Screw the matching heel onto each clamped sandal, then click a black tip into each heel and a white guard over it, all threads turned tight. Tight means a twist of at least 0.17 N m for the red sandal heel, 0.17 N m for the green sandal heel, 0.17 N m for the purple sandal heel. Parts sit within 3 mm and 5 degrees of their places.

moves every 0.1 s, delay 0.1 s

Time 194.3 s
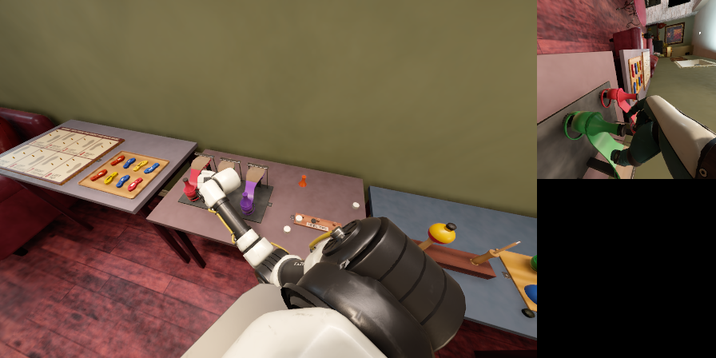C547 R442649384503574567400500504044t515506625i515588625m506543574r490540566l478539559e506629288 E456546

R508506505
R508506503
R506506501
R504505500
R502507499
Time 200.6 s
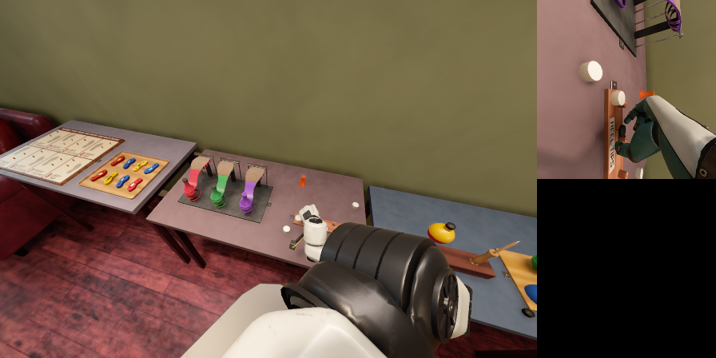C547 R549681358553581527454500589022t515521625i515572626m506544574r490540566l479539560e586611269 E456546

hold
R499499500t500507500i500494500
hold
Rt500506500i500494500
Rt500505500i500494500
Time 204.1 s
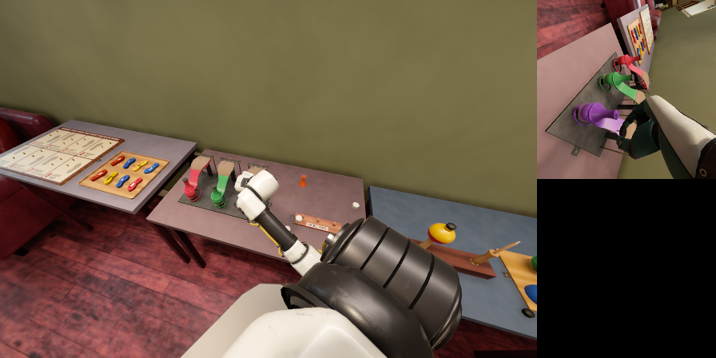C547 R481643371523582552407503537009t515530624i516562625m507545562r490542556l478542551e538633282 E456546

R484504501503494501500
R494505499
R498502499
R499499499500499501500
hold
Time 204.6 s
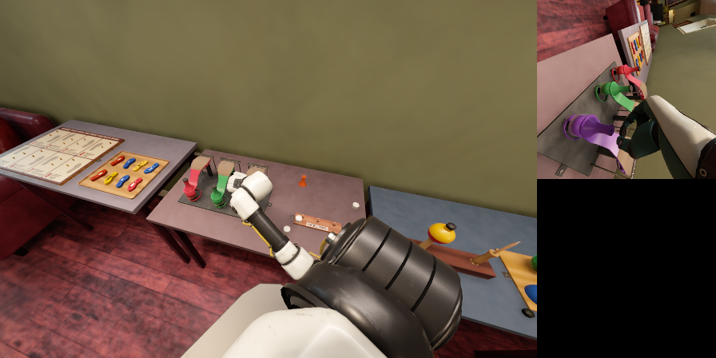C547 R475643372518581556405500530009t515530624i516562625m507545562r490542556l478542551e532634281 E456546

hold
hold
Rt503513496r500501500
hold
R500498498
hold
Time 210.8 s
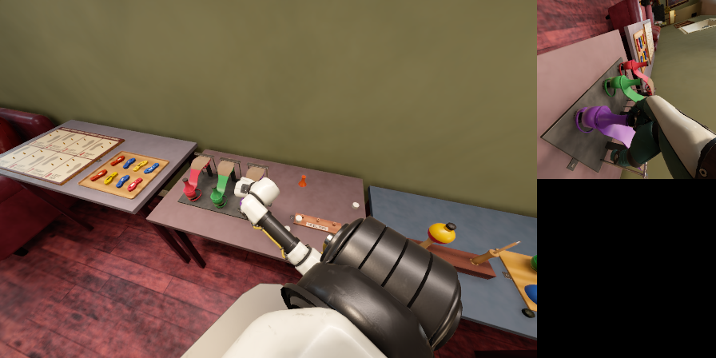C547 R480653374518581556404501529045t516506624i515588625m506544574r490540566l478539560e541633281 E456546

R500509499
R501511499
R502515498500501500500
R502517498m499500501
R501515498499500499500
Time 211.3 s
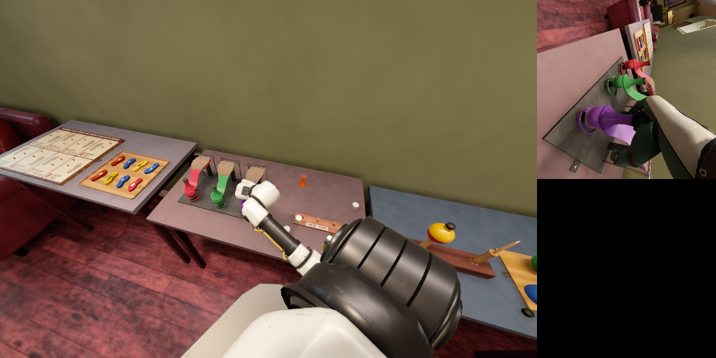C547 R480656375516580558405498530045t516506624i515588625m507544573r490540566l478539560e542633280 E456546

R502515498
hold
R502515497m499499503
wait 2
R501508497t499511500i500489500m500500502
R499500498t499505500i500495500m500500501
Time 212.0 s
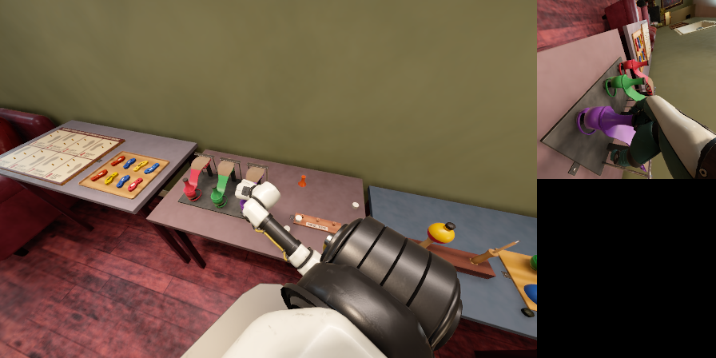C547 R480656375516580558405497530041t515508625i515585626m506544573r490540566l478539560e542633281 E456546

R496483499t500512499i501488499m500500499r500500497l501501498
R497466499500501498500t501520497i502481497m500500497l501501497
R518462496501505499500t502522496i502479496m500500497r500500497
R546476489500510499500t501518496i501482496m500500497r500500497l501500498
R565495484500514500500t499488502i498510502m500500504r500500502l500500502
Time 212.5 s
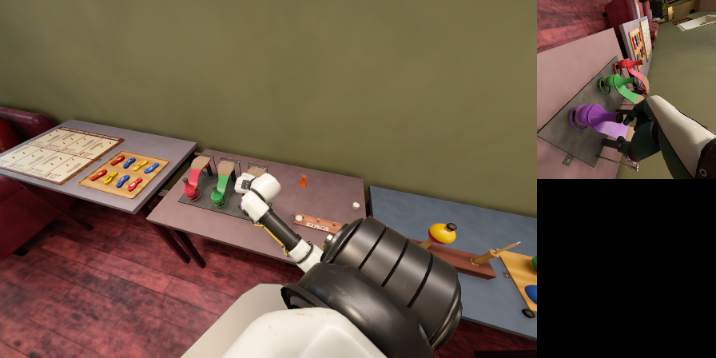C547 R485646373520581556406500534006t516532621i517563623m506544570r490540563l479540557e543632282 E456546

R569511483500516500500i498517504m500499504r500500502l500500502
R565525484500518500500t499485503i499515503
R560533485500519500500i500504500m500500501r500500502l500500501
R554540487500519500500
R551544489500517499500
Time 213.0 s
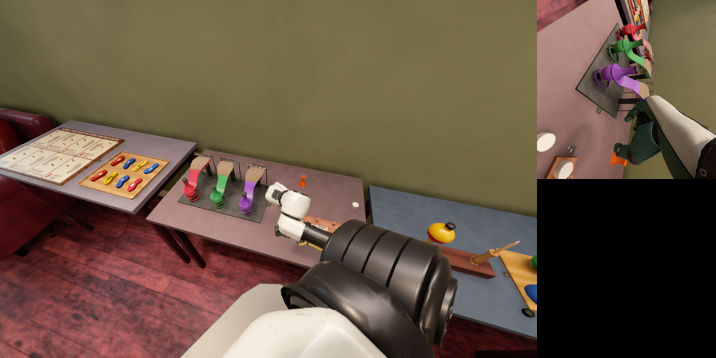C547 R518657365535581547420500560027t515517624i515576625m506543574r490540566l479540559e581613278 E456546

R543544491500514499500l500499501
R535540492500511499500
R522530495500508500500
R512520497500505500500
R504509499
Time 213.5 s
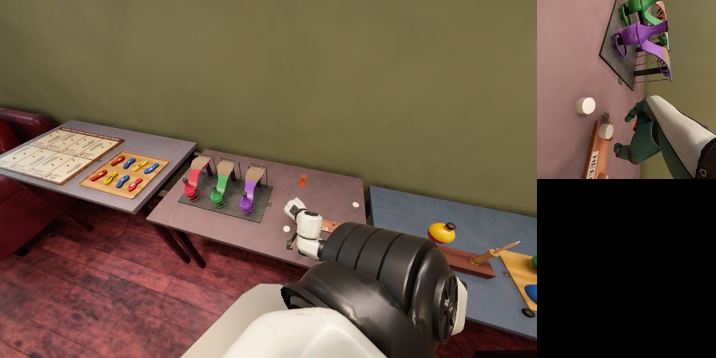C547 R533674361543581540432500573027t515517624i515576625m506543574r490540566l478539560e584612271 E456546

hold
hold
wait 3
R498499501
hold
hold
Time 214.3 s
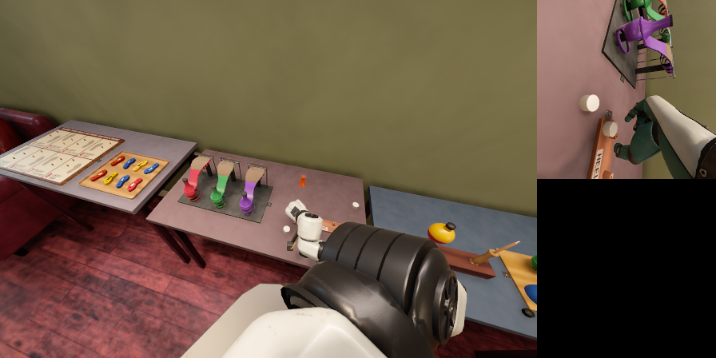C547 R534675361543581540432500573027t515517624i515576625m506543574r490540566l478539560e584613270 E456546

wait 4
R498503500
R498507500
R498512500
R498514500
R498513500
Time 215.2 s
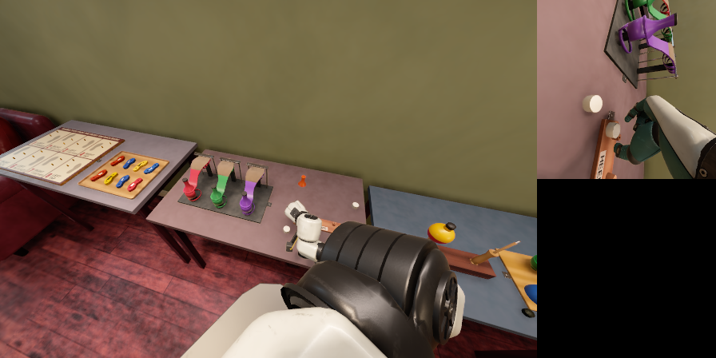C547 R534678361543581540432500573027t515517624i515576625m506543574r490540566l478539560e582615269 E456546

R499510500
R499505500
R499502500
hold
hold
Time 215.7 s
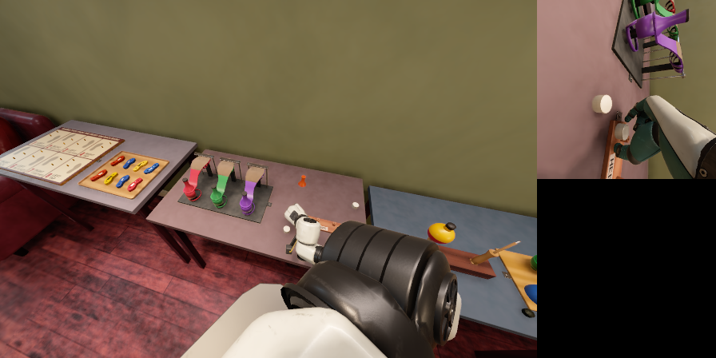C547 R533682361543581540432500573027t515517624i515576625m506543574r490540566l478539560e579617268 E456546

hold
Rt500505500i500495500
hold
Rt500505500i500495500
Rt500504500i500495500
Rt500504500i500495500
Rt500504500i500495500
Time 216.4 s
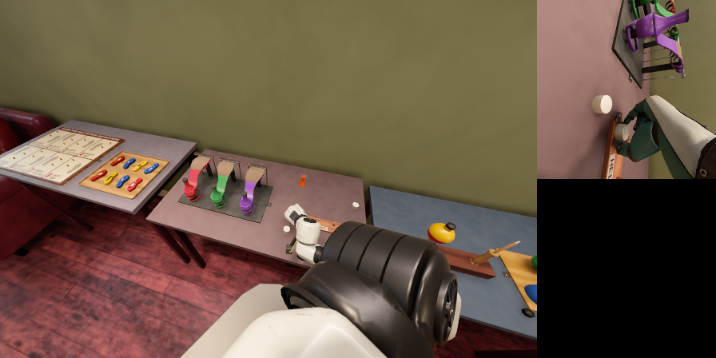C547 R533682361543581540432500573018t515524624i515569625m507543574r490540566l478539560e579617268 E456546

Rt500505500i500495500
Rt500501500i500499500
Rt500505499i500494499m500500499r500500499l501501499
Rt501511497i502489497m500500497r500500497l501500497
Rt501515496i502486496l501500497
Rt501514496m500500497r500500497l501500497
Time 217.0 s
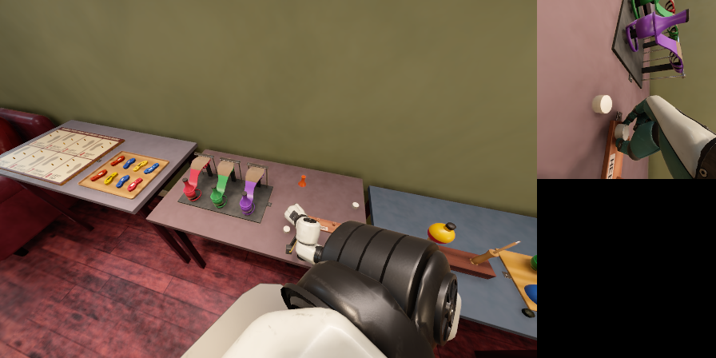C547 R534682361543581540432500573013t515527624i516566626m507543572r490540564l479539558e579617268 E456546

Rt501515496i502485496m500500497r500500497l501500497
Rm500500497r500500497
Rm500500497r500500497l500500498
hold
Rm500500497r500501497l500501498
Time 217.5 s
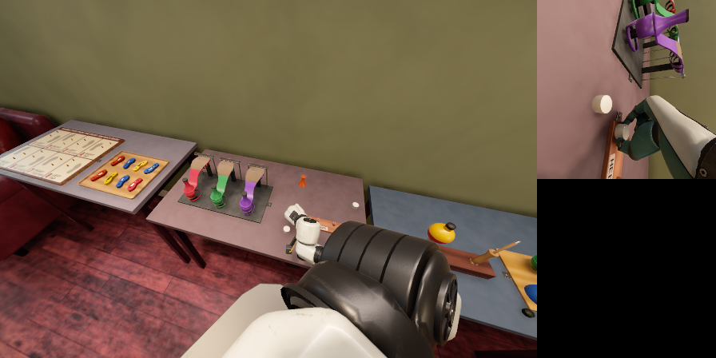C547 R533682361543581540432500573012t515527624i516566626m507544567r490540559l479539553e579617268 E456546

hold
R499495500t502515496m500500497l500501498
R499490500
R494480501500498500500m500501498r499501499l500501499
R485469503500496500500
R473458505500493500500
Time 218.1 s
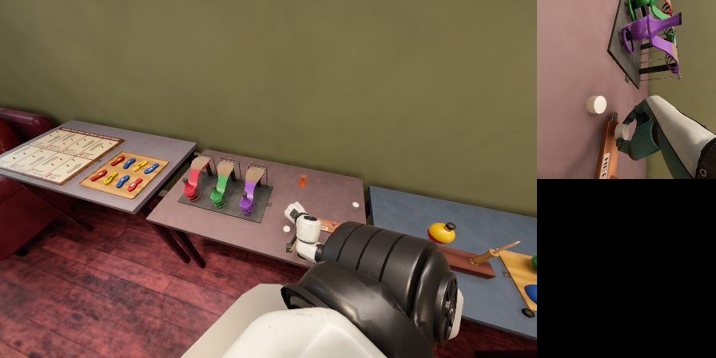C547 R532678361542581541431500572013t515527624i516566626m507544563r490541557l479541551e581616269 E456546

R463451506500490499500r500502499l500501500
R454449507500487500500
R448449509500484500500
R445453510500483500500
R443458510500483500500
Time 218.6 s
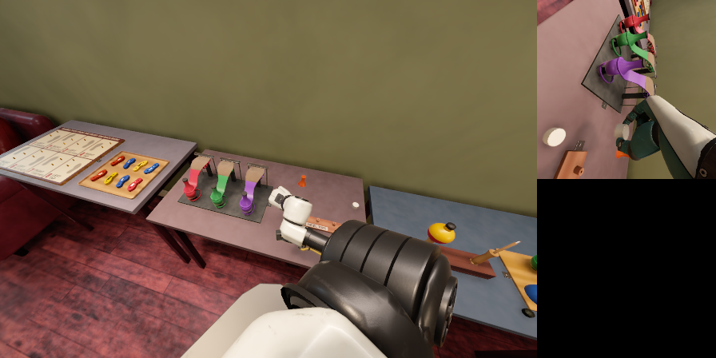C547 R511653366532581549417500555013t515527624i516566626m507545563r490543556l478542551e575619278 E456546

R440463510500484500500
R436469511500484500500
R438478511500486500500
R445488510500489500500
R457496507500492500500
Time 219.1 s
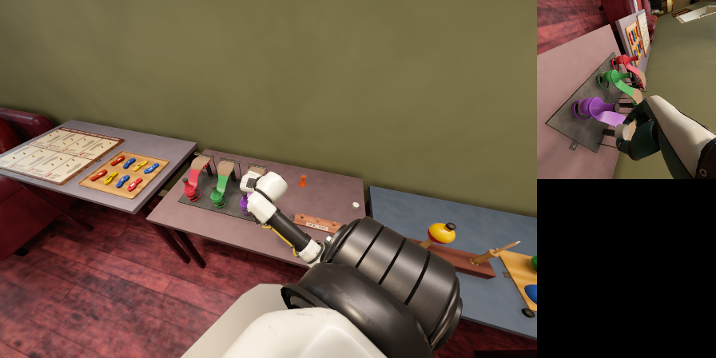C547 R483641372520581555406500534013t515527624i516566626m507545563r490543556l478542551e542632283 E456546

R472502505500495500500
R486503502
R494502500
hold
hold
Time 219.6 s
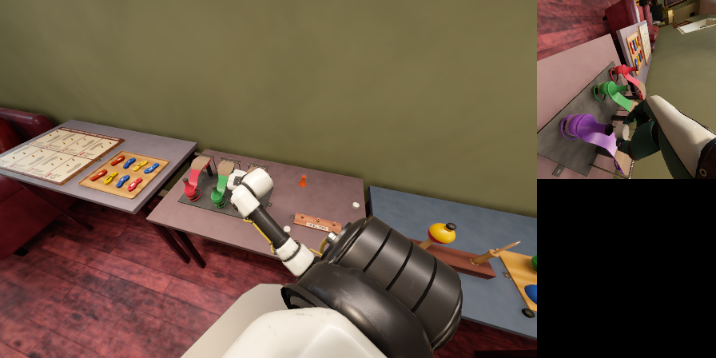C547 R475642373518581556405500530013t515527624i516566626m507545563r490543556l478542551e532633283 E456546

R500498499
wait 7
R500499498
hold
hold
hold
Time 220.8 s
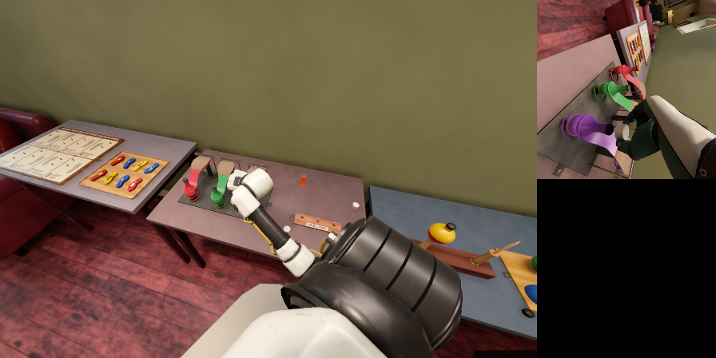C547 R475642373518581556405500530013t515527624i516566626m507545563r490543556l478542551e533633283 E456546

R499501497
R499504496
R499506496
R499506497
R499506498
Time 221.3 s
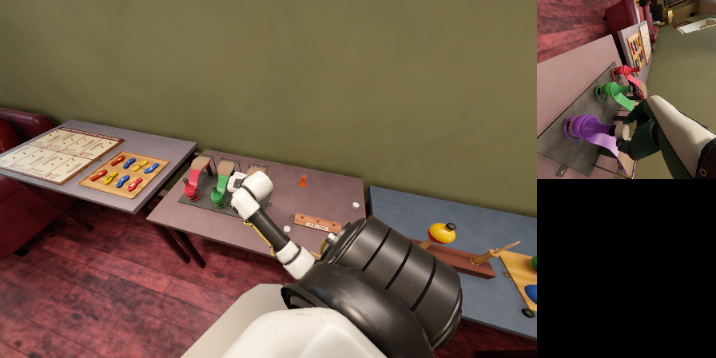C547 R475644372518581556405500530013t515527624i516566626m507545563r490543556l478542551e533634281 E456546

R500506499t503515496
R500505499
R500505499
R499503499
hold
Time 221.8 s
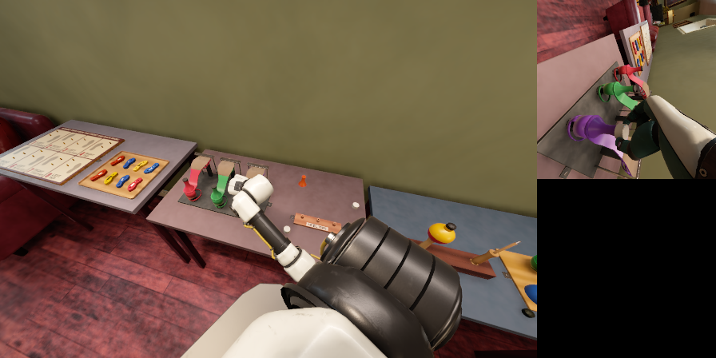C547 R475647372518581556405500530013t516527624i516566626m507545563r490543556l478542551e533634280 E456546

hold
hold
R499502499t501507498i501492498
R500505499t499500500i500499500
R500505499t500498500i500502500
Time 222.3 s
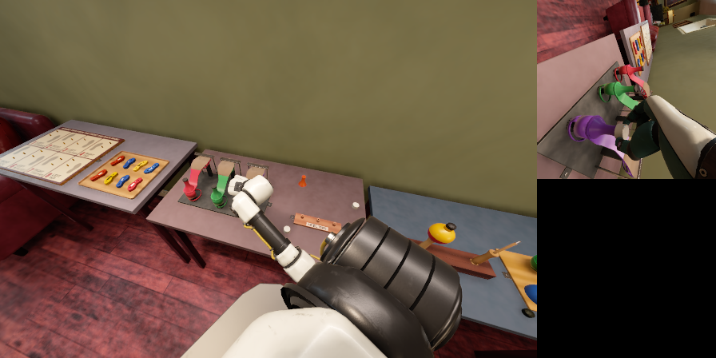C547 R475648372517581556405500530014t516526624i516566626m507545563r490543556l478542551e533634279 E456546

Rt500496500i500504500
Rt500490500i500510500m500499503r500499502l500499501
Rt500492500i500510500m500500506r500500504l501498505
Rt499495500i500506500m500499507r500499503l500499503
R499497499t499499500m499500506r500498506l501498503
